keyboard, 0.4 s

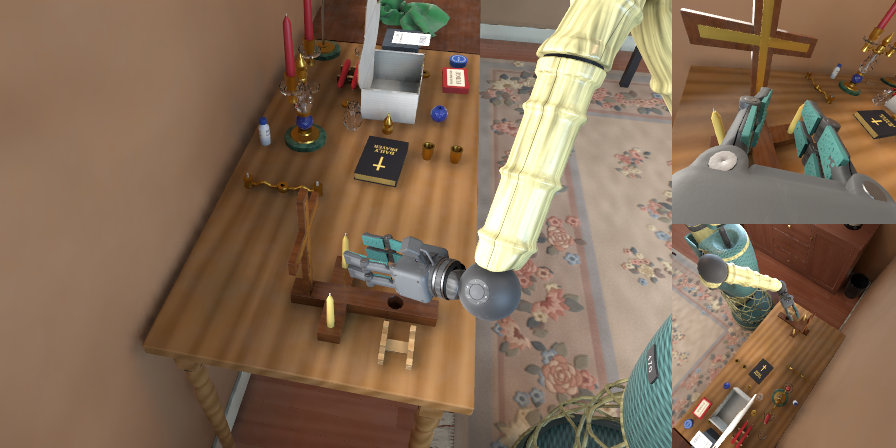R 47 674 561, -74 35 57, 62 3 79, 42. Camera 818, 0 73 69, 100 1 0

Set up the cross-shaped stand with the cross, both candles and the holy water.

> a7 r30 w90 k7 e9 l6
